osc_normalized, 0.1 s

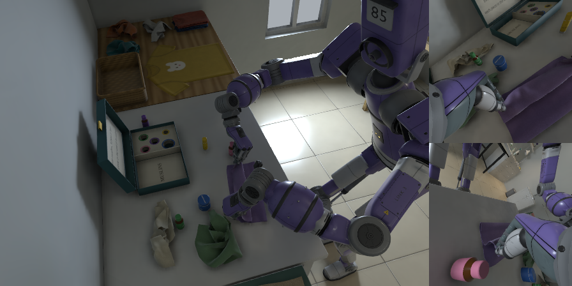R 500 -131 41, 33 22 -92, -51 86 2, 0, tips 13 41 124, 17 52 126, 6 45 63, -10 43 56. L 554 83 44, -33 -6 -94, -91 28 30, 0, tips 13 -42 126, 17 -51 126, 6 -45 63, -10 -43 55. Base. Camera 745 625 971, -14 -68 -72, -97 26 -5

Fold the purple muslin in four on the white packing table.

[0.005, -0.007, -0.041, -0.018, 0.004, 0.005, 0.99, 0.000, 0.000, 0.000, 0.000, 0.000, 0.000, 0.000, 0.000, 0.000, 0.000, 0.000, 0.000, 0.015, -0.003, -0.038, 0.015, 0.019, -0.010, 1.00, 0.000, 0.000, 0.000, 0.000, 0.000, 0.000, 0.000, 0.000, 0.000, 0.000, 0.000, 0.000, 0.000, 0.000, 0.000]
